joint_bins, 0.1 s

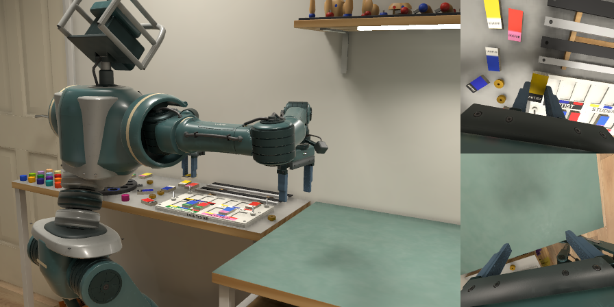R joints 105 84 -99 118 -86 94 -64, 361 -383 163, 1 -1 -100, -99 -14 0, 110. L joints 76 46 -79 101 81 -93 66, 466 209 89, 0 0 -100, 22 -98 0, 29. Torso joints 361. Base. Camera -618 -1192 514, 66 72 -19, 74 -68 1

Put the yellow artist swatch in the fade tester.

128 128 128 128 128 128 128 255 125 121 127 129 124 129 140 49 128 128 128 128
